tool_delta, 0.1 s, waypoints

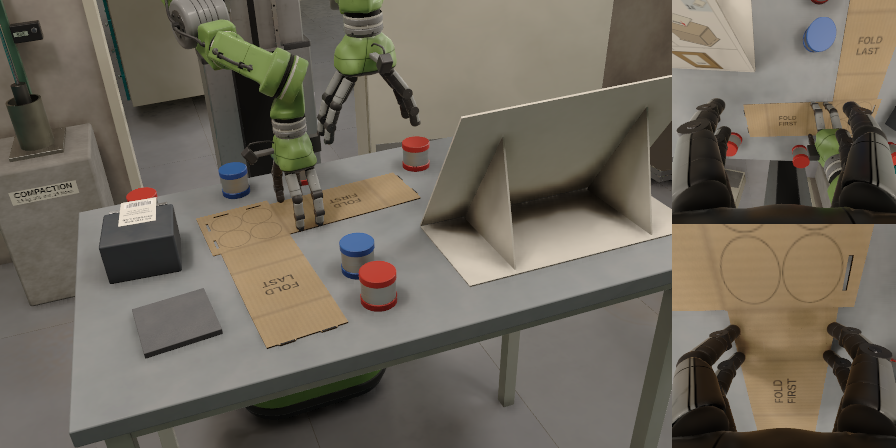R -116 619 1096, 0 100 0, -37 0 93, 98, tips 18 -57 148, 18 57 148, -18 57 148, -18 -58 148. L 20 433 1026, 0 100 0, -95 0 -32, 126, tips 18 74 147, 18 -74 147, -18 -74 147, -18 74 147. Base. Camera 635, -4 52 86, 100 8 0

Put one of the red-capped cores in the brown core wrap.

R501500503499500500486t500505501i500486501m500486501r500515501 L500501500 B500500500
